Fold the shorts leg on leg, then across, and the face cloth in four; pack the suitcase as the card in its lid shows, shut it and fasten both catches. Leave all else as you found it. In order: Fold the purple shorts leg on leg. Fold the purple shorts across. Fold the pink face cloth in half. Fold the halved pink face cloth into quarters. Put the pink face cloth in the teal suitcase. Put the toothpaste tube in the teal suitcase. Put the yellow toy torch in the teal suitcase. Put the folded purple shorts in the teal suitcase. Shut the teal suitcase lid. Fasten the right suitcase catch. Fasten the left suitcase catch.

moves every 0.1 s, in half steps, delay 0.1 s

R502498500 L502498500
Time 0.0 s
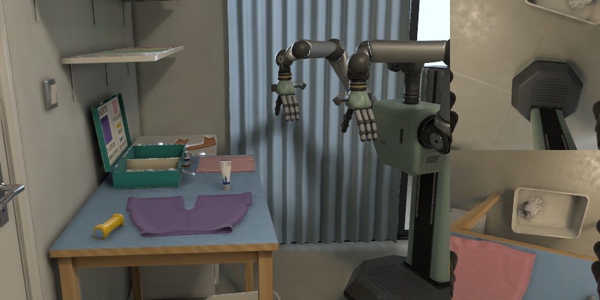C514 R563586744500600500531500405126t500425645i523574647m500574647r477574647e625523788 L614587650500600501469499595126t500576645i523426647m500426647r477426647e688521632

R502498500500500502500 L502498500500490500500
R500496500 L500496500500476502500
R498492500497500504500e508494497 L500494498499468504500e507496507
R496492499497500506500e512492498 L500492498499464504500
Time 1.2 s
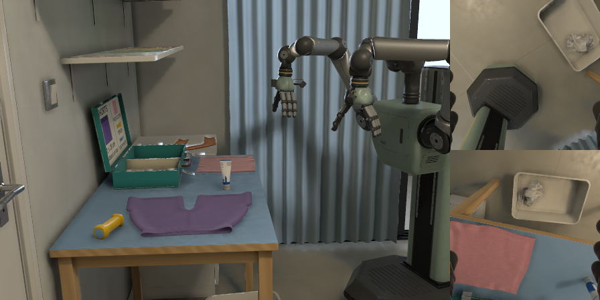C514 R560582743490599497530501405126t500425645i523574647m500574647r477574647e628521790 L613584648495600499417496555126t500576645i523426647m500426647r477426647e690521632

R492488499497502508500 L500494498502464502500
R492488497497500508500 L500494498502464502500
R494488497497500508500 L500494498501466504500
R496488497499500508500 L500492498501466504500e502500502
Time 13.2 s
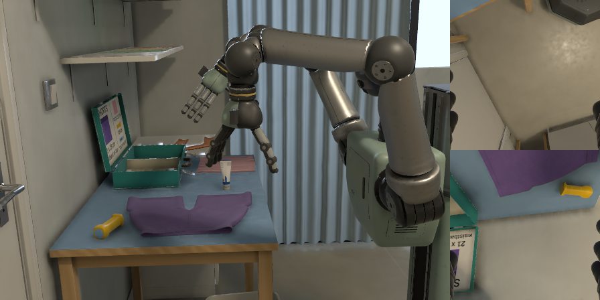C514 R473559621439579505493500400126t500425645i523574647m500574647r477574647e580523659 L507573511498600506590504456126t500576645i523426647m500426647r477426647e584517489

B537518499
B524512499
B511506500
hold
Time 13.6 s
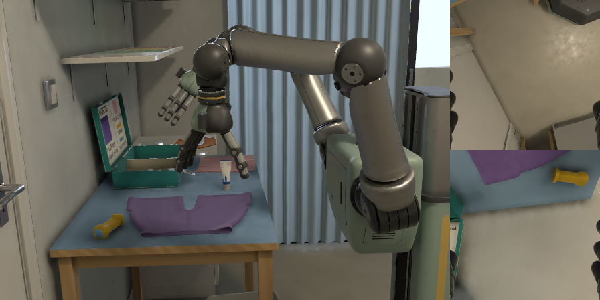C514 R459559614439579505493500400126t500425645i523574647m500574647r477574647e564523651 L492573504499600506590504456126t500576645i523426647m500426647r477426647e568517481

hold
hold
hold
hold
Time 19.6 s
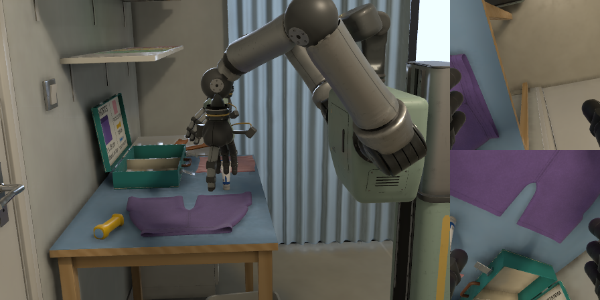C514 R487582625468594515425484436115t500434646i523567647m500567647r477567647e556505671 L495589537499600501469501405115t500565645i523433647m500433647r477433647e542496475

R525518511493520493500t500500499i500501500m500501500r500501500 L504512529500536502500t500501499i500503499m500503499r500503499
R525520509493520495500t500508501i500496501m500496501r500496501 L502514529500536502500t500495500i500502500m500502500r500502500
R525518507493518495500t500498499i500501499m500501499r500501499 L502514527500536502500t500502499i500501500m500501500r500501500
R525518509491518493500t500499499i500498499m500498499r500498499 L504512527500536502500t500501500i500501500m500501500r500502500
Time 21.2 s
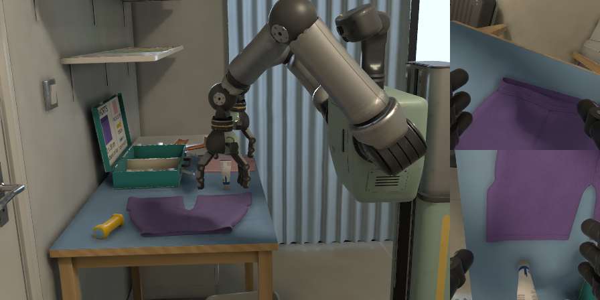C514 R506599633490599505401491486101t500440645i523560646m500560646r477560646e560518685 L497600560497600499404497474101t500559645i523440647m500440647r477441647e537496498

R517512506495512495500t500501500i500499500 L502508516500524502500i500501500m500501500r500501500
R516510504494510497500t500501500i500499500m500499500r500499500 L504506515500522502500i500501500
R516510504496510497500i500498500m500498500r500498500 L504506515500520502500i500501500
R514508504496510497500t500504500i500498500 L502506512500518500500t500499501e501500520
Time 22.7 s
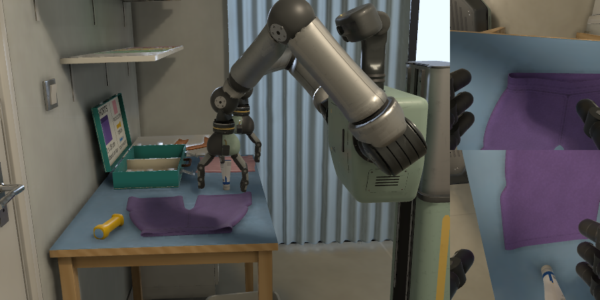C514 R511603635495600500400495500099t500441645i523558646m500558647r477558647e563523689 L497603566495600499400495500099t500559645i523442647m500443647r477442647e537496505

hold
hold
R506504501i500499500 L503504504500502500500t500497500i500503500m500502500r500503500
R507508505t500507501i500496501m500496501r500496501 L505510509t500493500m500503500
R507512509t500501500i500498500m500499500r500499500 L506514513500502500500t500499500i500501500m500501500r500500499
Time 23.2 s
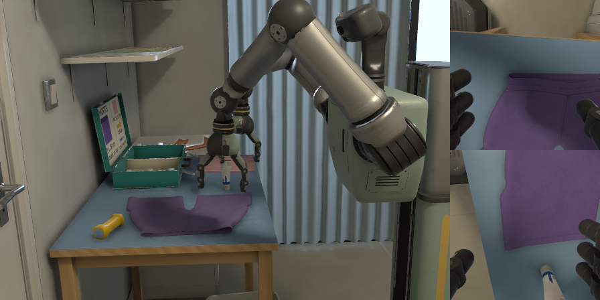C514 R511603635495600500400495500099t500441645i523557646m500558647r477558647e563524689 L497603566495600499400495501098t500559645i523443647m500443647r477443647e537496505

R507514509t500504500i500496500m500496500r500496500 L506514513500502500500t500498500i500502500m500503500r500502500
R509518507i500496500m500496500r500496500 L504516513500502500500t500498500i500504500m500504500r500505500
R509520509i500495500m500496500r500496500 L504518515500504500500m500505500
R509520509t500502500i500495500m500496500r500496500 L504522515t500497500i500505500m500505500r500505500
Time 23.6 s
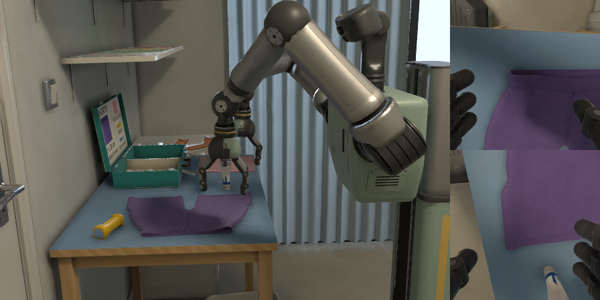C514 R513608638495600500400495500090t500445645i523553647m500553647r477553647e565528692 L498607569495600499400495503090t500555645i523447647m500447647r477447647e534498509

R509520509t500504500i500495500m500496500r500496500 L506524515t500496500i500505500m500505500r500505500
R509522509t500503500i500495500m500496500r500496500 L506524515502502500500t500497500i500505500m500505500r500505500
R509526509t500504500i500495500m500496500r500496500e505512507 L504524513t500496500i500505500m500505500r500505500
R507526509i500495500m500495500r500495500 L504526513500502502500i500505500m500505500r500505500
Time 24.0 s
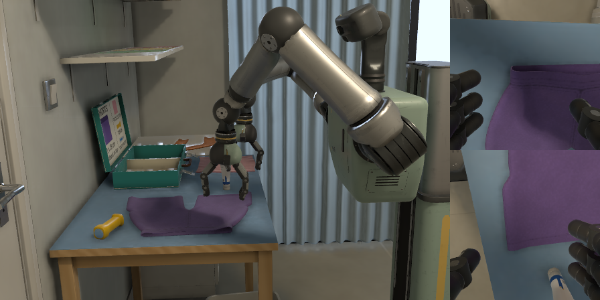C514 R514613640495600500400495500083t500448645i523547647m500549647r477549647e566531694 L499613573496600500400496504081t500552645i523452647m500453647r477453647e532502512

R507526507t500505500i500495500m500495500r500495500 L504528513500502502500t500496500i500505500m500505500r500505500
R507528507t500507500i500496500m500495500r500495500 L505528511500504500500i500505500m500505500r500505500
R505528505t500505500i500495500m500495500r500495500 L505530509t500495500i500505500m500505500r500505500
R505530505t500507500m500495500r500495500 L503530508500502500500t500492500i500505500m500504500r500504500
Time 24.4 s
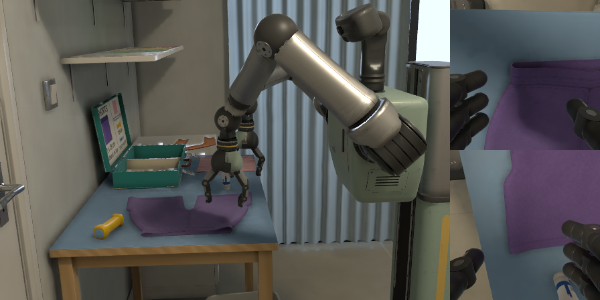C514 R515618642495600500400495500074t500452645i523542647m500544647r477544647e566534695 L499618576495600499400495506073t500549645i523457647m500458647r477458647e530504516

R505530505t500504500i500495500m500495500r500495500 L503530506t500495500i500505500m500505500r500505500
R506530503t500504500m500495500r500495500 L503528506500504500500t500496500i500505500
R504528501t500505500i500495500m500495500r500495500 L503528504t500496500i500505500m500505500r500505500
R504526501m500495500r500495500 L504528503t500495500i500504500m500504500r500504500
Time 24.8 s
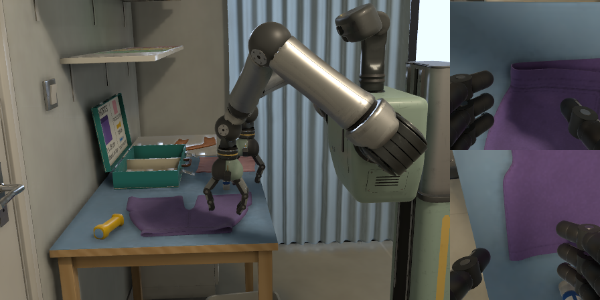C514 R516625643495600500400495500063t500458645i523537647m500538647r477538647e566538696 L500625578496600499400496508062t500543645i523463647m500463647r477463647e527508519

R504524501t500505500i500497500m500496500r500496500 L502526500i500503500
R504524501t500505500i500498500 L502526500t500495500m500502500r500502500e483524504
R502522500t500503500i500498500 L502522500502502502500t500495500e482526500
R502520498t500512498i500493499m500493499r500493499 L502520500t500493498i500504499m500504499r500504499e482526498
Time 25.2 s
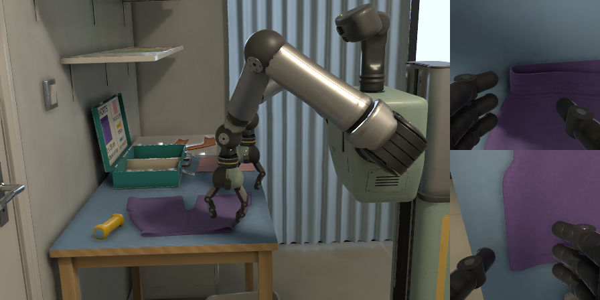C514 R516631644495600500400495500053t500463645i523533647m500533647r477533647e565540697 L500631578496600499400496509054t500538645i523467647m500467647r477467647e524513521

R502516498t500502500i500499500m500499500r500499500e494516503 L502516498500500500500t500499500i500501500m500501500r500501500e484522500
R502508498i500501500 Lt500499500e490514501
L502502498
Lm500499500r500499500
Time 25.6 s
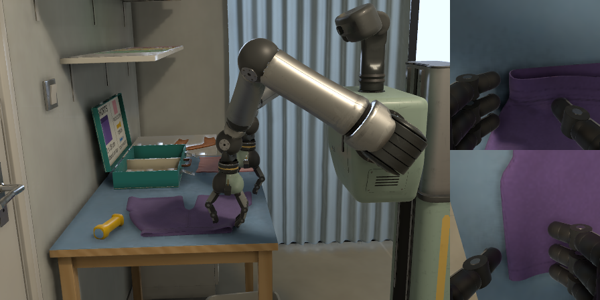C514 R516635644495600500400495500045t500468645i523531647m500531647r477531647e564543697 L500635579495600499401495509049t500535645i523468647m500468647r477468646e521517520

hold
R500500498 L502500498
R500508498 L502508498
R502514498 L502516498
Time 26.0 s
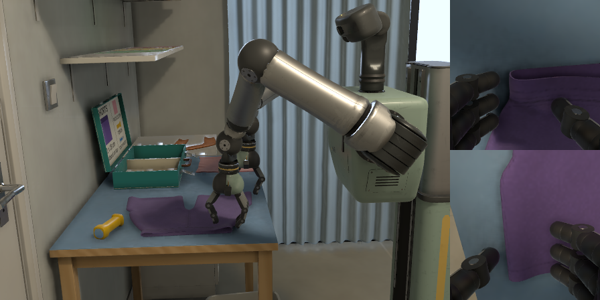C514 R516635644495600500400495500048t500466645i523532647m500532647r477532647e564543697 L500635579495600499401495509049t500534645i523468647m500468647r477468647e521517520

R502510498
hold
L502498498
R502498498
hold
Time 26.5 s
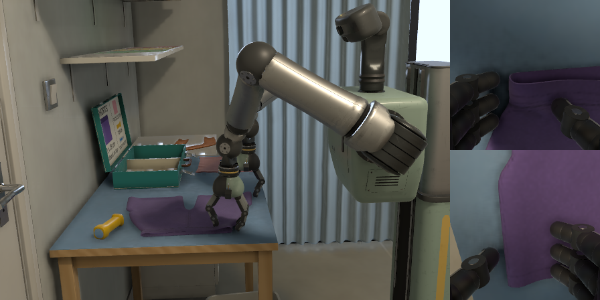C514 R516637644495600500400495500048t500466645i523532647m500532647r477532647e564544697 L500637579495600499401495509049t500534645i523468647m500468647r477468647e520518520

R502502498 L500502498
R502504498 L500504498e492514499
Le490514497
L502500498
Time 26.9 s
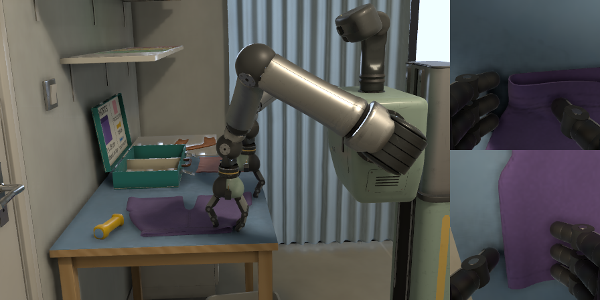C514 R516638644495600500400495500048t500466645i523532647m500532647r477532647e563544697 L500638579495600499401496509049t500534645i523468647m500468647r477468647e520519520

hold
hold
L502502498
L502504498
hold
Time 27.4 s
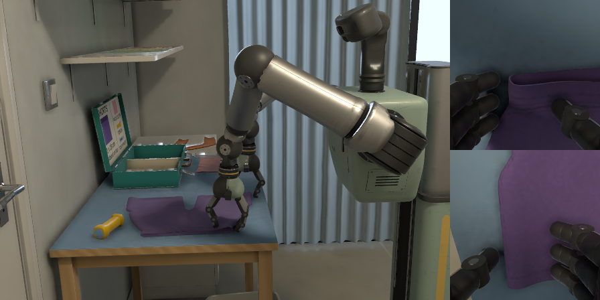C514 R516638644495600500400495500048t500466645i523532647m500532647r477532647e563544697 L500638579495600499401495509049t500534645i523468647m500468647r477468647e519520520

hold
L502504498
L502506498
hold
Li500499500
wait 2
R502502498 Lr500499501
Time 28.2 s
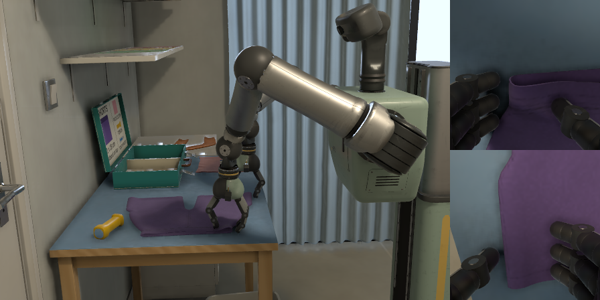C514 R516638644495600500400495500048t500466645i523532647m500532647r477532647e563544697 L500639578496600500401496509049t500534645i523468646m500468646r477468646e519521520

R500504498
hold
R502500498 Li500498500
hold
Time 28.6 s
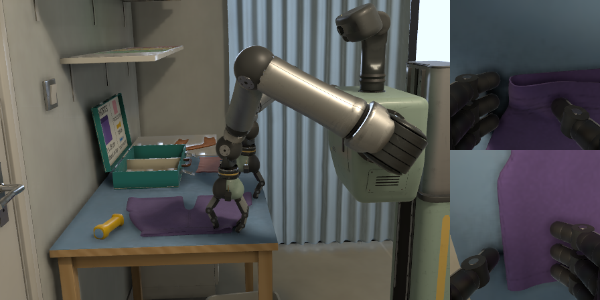C514 R516639644495600500400495500048t500466645i523532647m500532647r477532647e563544697 L500639578496600500401496509049t500534645i523468646m500468646r477468646e519521520

Lm500499501
Rt500502500i500499500m500499500r500499500 Lt500498500i500501501m500501501r500501501
R500500498t500504499i500498499m500498499r500498499 L500504498t500495499i500502500m500502500r500502500
R500502498t500510498i500495499m500495499r500495499 Lt500485497i500508499m500508499r500508499
R498502498t500520495i500490498m500490498r500490498 L498504500t500474491i500514497m500514497r500514497
Rt500528490i500485497m500484497r500484497 Lt500470488i500517496m500518496r500518496
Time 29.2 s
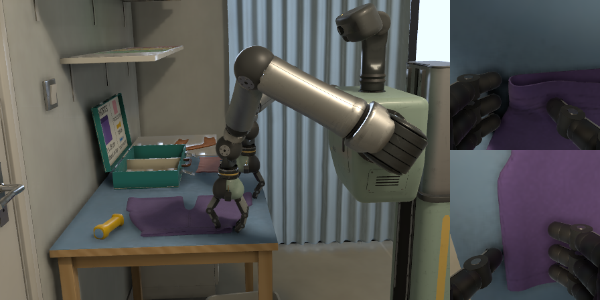C514 R516639644495600500400495500039t500471644i523529646m500529646r477529646e563544697 L500639579496600500401496509037t500526644i523472646m500472646r477471646e519521520

Rt500495502i500501501m500501501r500501501 Lt500480492i500513497
R502498498i500506502m500507502r500507502 L503498496t500493500i500507500m500507500r500507500
Rm500511502r500510502 Lt500504505i500501502m500501502r500501502
Ri500505501m500508501r500508501 Lt500508506
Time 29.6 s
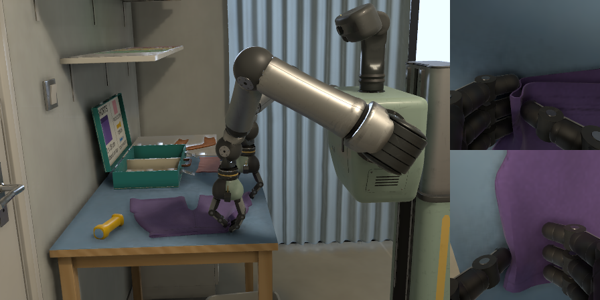C514 R516639644495600500400495500032t500476644i523526646m500526646r477526646e563544697 L499639579495600499401495509002t500506637i523486644m500486644r477486644e519521520

Rt500494501m500505501r500505501
Rt500498500i500499500m500500501r500499500 Lt500505503i500500501m500500501r500500501
Rt500502500m500498500 Lt500506503i500497501m500497501r500497501
R502502500t500508498i500496499m500495499r500495499 L500500500t500512503i500493501m500492501r500492501
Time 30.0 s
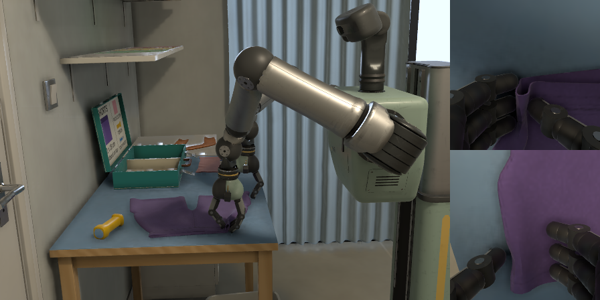C514 R516639644495600500400495500040t500473644i523528647m500530647r477530647e563544697 L499639578495600499401495509009t500512642i523484646m500485645r477485645e519521520

Rt500514496i500493498m500492498r500492498 Lt500515502i500490501m500489501r500489501
Rt500498501i500499500m500497500r500498500 Lt500514502i500491501m500490501r500490501
Rr500500501 Lt500512502i500492501m500492501r500492501
Ri500503502 Lt500509501m500493501r500493501
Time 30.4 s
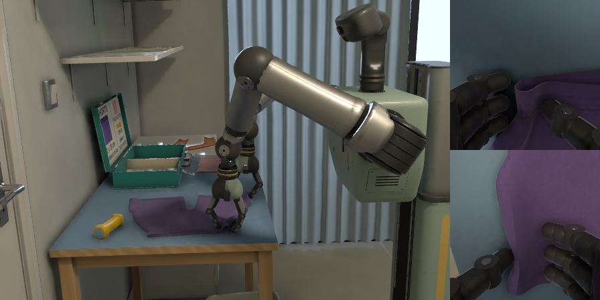C514 R516639644495600500400495500029t500479643i523524646m500525646r477525646e563544697 L499639579495600500401495509031t500525644i523477646m500476646r477476646e519521520

R502500498t500494501 Li500495501
Rt500497501i500500501m500499500r500499500 Lt500501500i500499501m500499501r500499501
R500500498i500499500m500498500 Lt500495499i500501500m500501500r500501500
Rt500498501i500499500r500498500 L503504496t500484496i500507499m500507499r500506499
Ri500499500 Lt500474491i500512497m500512497r500512497
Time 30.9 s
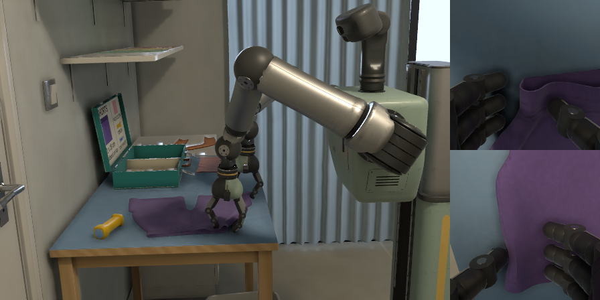C514 R515639644495600500400495500032t500475644i523525647m500525647r477525647e563544697 L499639579496600500401496509036t500528645i523475647m500474646r477474646e519521520

R500502498t500498501 L500502498t500473489i500515496m500515496r500515496
Rm500499500 Lt500508503i500496501m500496501r500496502
Lt500519507r500492503
Rt500501501i500498500m500498500r500498500 Lt500520508i500494503m500494503r500494503
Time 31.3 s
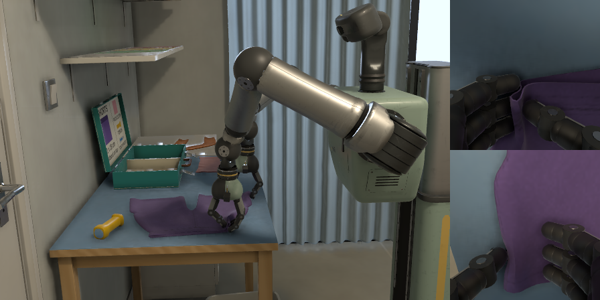C514 R515639644495600500400495500032t500474645i523524647m500524647r477524647e562544697 L499639579495600499401495509013t500513641i523483645m500482645r477483645e519521520

Rt500504499i500497499 Lt500509503i500497501m500497502r500496502
R500502498t500512496i500493498m500494498r500493498 L500502498t500504501i500498501r500497501
Rt500519493i500490497m500490497r500490497 Lr500496501
Rt500514495i500492498m500492498r500492498 Li500499500
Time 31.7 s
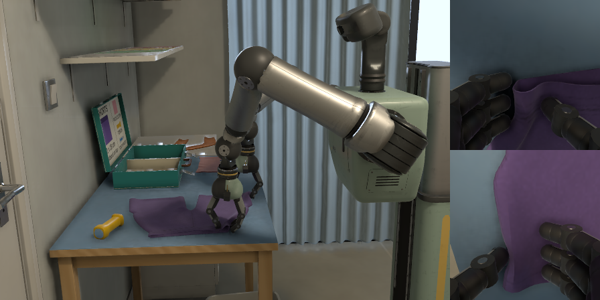C514 R515639644495600500400495500022t500480643i523520646m500520646r477520646e562544697 L499639579495600500401495509029t500525645i523478647m500478647r477479646e519521520

Rt500505499i500496500m500496500r500496500 Lm500498501
Rt500499502 Lt500499499i500501500m500501500r500499500
R500498500t500496503i500500501m500500501r500500501 Lt500490497i500505499m500505499r500504499
Rt500496503 L500504498t500483494i500509498m500509498r500508498
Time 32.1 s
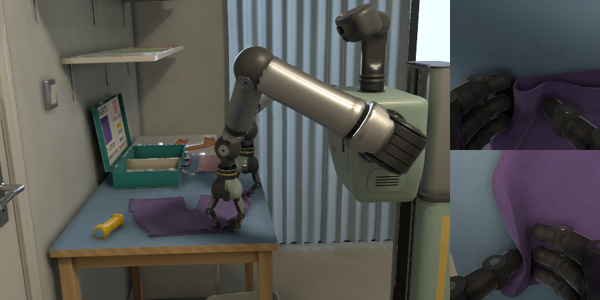C514 R515639644495600500400495500009t500488641i523514645m500515645r477515645e562544697 L499639579496600500401496509029t500525645i523478647m500478647r477478646e519521520

Rt500496502i500501501 Lt500478491i500512496m500512496r500512496
Rm500501501 Lt500485494i500509497m500509497r500509497
Rr500501501 Lt500495499i500504499m500504499r500504499
Rt500498501 Lt500501502i500500501m500501501r500500501
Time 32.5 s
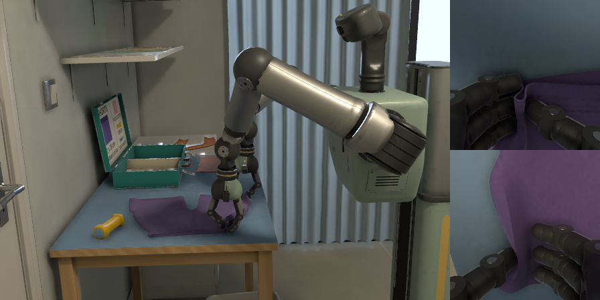C514 R515639644495600500400495500012t500485643i523514645m500515645r477515645e562544697 L498640579495600500401496509001t500507639i523489643m500488644r477488643e519521520

R500500498t500498501i500502501r500501501 Lt500504503i500498502m500499501r500498502
L500498498t500510505i500495503m500496502r500495503
Rt500502500i500500501m500499500r500499500 L498498498t500511505r500496502
R498500498t500506498i500498499m500498499r500498499 Lt500510504m500496502r500496502
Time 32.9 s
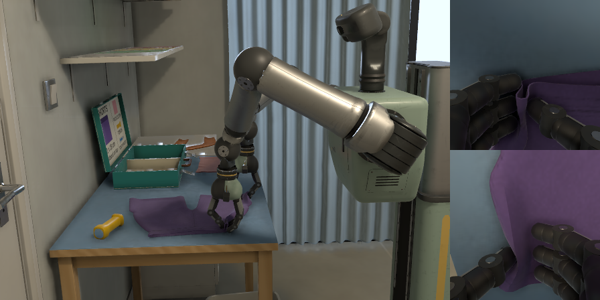C514 R515639644495600500400495500014t500483644i523515646m500515646r477515646e562544697 L498639579495600500401495509011t500514643i523486646m500485646r477486646e519521520

Rt500507497i500497499m500497499r500497499 Lt500508503i500497501m500497502
Rt500504499m500498500 Li500497501r500497502
Rt500500501i500500501r500500501 Lt500505502
Rt500504499i500498500m500498500r500498500 Lt500499500i500501500m500500501r500499500
Rt500510495i500494498m500494498r500494498 L500502498t500491497i500505499m500504499r500504499
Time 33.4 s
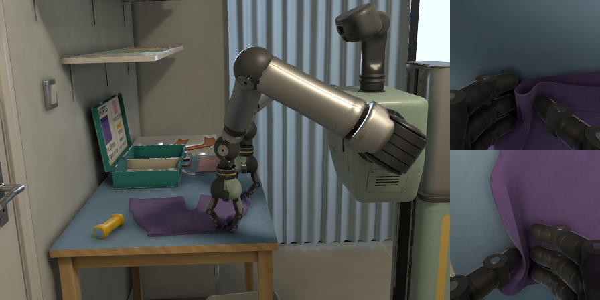C514 R514639644495600500400495500006t500488643i523513645m500513645r477513645e562544697 L498639579495600500401495509017t500519646i523484647m500484647r477485647e519521520

Rt500509496i500494498r500494498 Lt500484493i500509497m500508497r500508497
R500500500t500504499i500497499m500497499r500497499 Lt500483493i500509497m500509497r500509497
Rt500499501i500501501m500498500r500500501 Lt500490496m500506498r500505498
R502498498t500498501m500499500r500502501 Lt500498500i500501500m500502500r500501500
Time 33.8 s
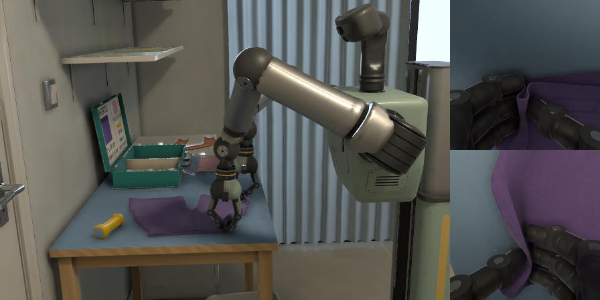C514 R514640644495600500400495500001t500492641i523508644m500511645r477508644e562544697 L498639579495600499401495509001t500507641i523492645m500489645r477491644e519521520

Rt500499501r500501501 Lt500498499m500503499r500501500
Rt500504499i500498500m500496499r500498500 L500500498t500496499i500501500m500504499
R500500498t500508497i500496499m500494499r500496499 Lt500493497i500503499m500506498r500503499
Rt500517491i500491496m500489496r500491496 L500500498t500485492i500508497m500511496r500508497
